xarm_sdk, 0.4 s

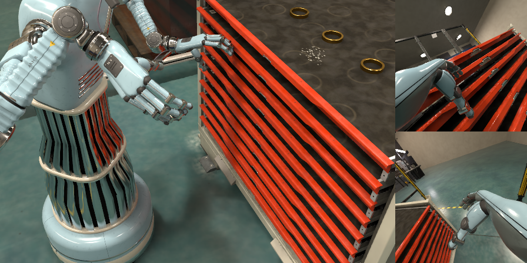R 520 -264 1141, 43 71 -56, 74 -63 -24, 108, tips 16 23 126, 25 155 127, 7 155 127, -11 156 122, -28 156 103. L 411 370 812, 65 9 -76, -75 -10 -65, 108, tips 16 -23 126, 25 -155 127, 6 -155 127, -12 -156 123, -28 -156 103. Camera 862 -969 1700, -28 70 -66, 93 36 -1
right.set_servo_cartesian([520.2, -263.5, 1141.4, -156.5, -52.4, 30.4])
right.set_gripper_position(850)
right.move_thumb(16.1, 22.8, 126.3)
right.move_index(24.9, 155.3, 127.3)
right.move_middle(6.5, 155.1, 127.3)
right.move_ring(-11.4, 155.8, 122.5)
right.move_little(-28.0, 155.9, 103.0)
left.set_servo_cartesian([410.7, 369.7, 811.8, -139.3, 0.1, -82.6])
left.set_gripper_position(850)
left.move_thumb(16.1, -22.9, 126.3)
left.move_index(24.9, -155.2, 127.3)
left.move_middle(6.5, -155.1, 127.3)
left.move_ring(-11.7, -155.9, 122.8)
left.move_little(-27.9, -155.7, 103.1)

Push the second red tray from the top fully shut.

right.set_servo_cartesian([520.4, -263.3, 1141.2, -156.6, -52.4, 30.4])
left.set_servo_cartesian([418.4, 378.8, 811.5, -139.3, 0.0, -82.2])
left.move_index(24.9, -155.3, 127.3)
left.move_ring(-13.6, -159.5, 121.7)
